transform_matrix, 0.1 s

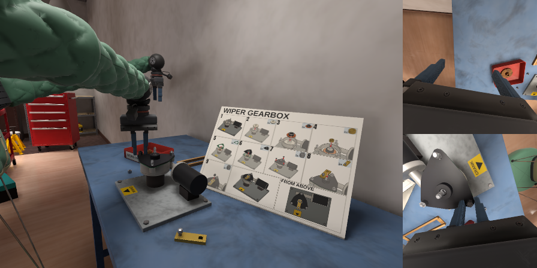R 619 -249 977, 0 -1 -100, -99 14 0, 22. L 809 275 1124, 0 0 -100, 0 -100 0, 110. Camera 518 -903 1183, 44 87 -22, 90 -44 3
right matrix: -0.144 -0.990 0.001 0.619 -0.990 0.144 -0.005 -0.249 0.005 -0.002 -1.000 0.977; gripper: 0.022
left matrix: 1.000 0.000 -0.002 0.809 0.000 -1.000 0.001 0.275 -0.002 -0.001 -1.000 1.124; gripper: 0.110

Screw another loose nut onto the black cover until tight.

right matrix: 0.315 -0.949 0.002 0.618 -0.949 -0.315 -0.004 -0.249 0.004 -0.001 -1.000 0.978
left matrix: 1.000 0.000 -0.001 0.809 0.000 -1.000 0.001 0.275 -0.001 -0.001 -1.000 1.124
